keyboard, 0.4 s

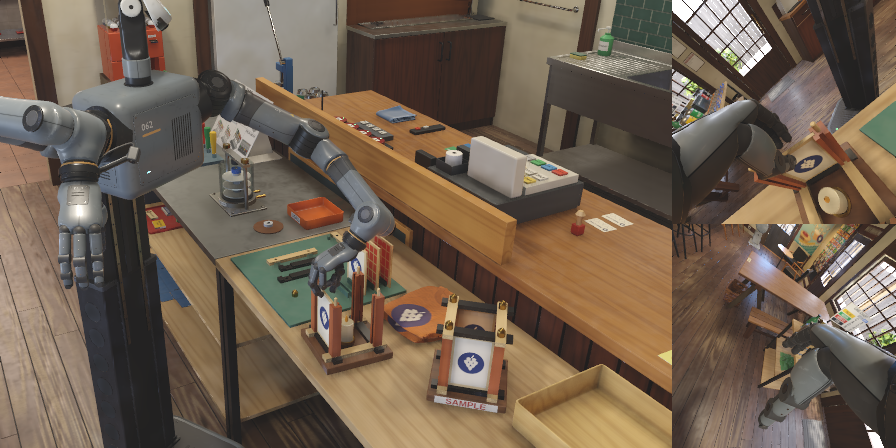R -395 594 1033, 0 100 0, 17 0 -99, 96, tips 17 -13 122, 29 106 123, 6 107 125, -18 107 121. L -8 951 1536, -4 100 -2, 91 5 40, 20, tips 17 -29 123, 25 -65 124, 6 -65 125, -13 -40 66. Base. Camera 1149, 1 45 89, 100 -2 0

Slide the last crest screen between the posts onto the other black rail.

L> d18 r46 w64
